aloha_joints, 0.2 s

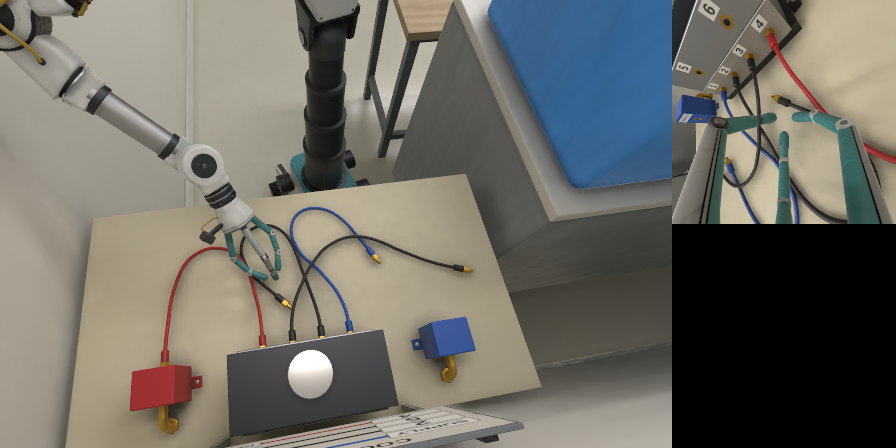R joints 0 83 -55 116 -21 -24 -86, 477 -360 907, 69 17 -71, -69 -17 -71, 27, tips 0 -19 199, 18 10 200, -17 10 199. Torso joints 506. Base. Camera 731 -354 1716, -35 21 -91, 42 90 5
[0.008, 1.443, -0.961, 2.031, -0.368, -0.415, -1.504, 0.15, 0.000, -0.019, 0.199, 0.018, 0.010, 0.200, -0.017, 0.010, 0.199, 0.506, 0.000, 0.000, 0.000]

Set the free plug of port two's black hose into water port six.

[0.039, 1.430, -0.971, 2.001, -0.331, -0.366, -1.562, 0.15, 0.000, -0.020, 0.199, 0.018, 0.011, 0.200, -0.017, 0.010, 0.199, 0.506, 0.000, 0.000, 0.000]
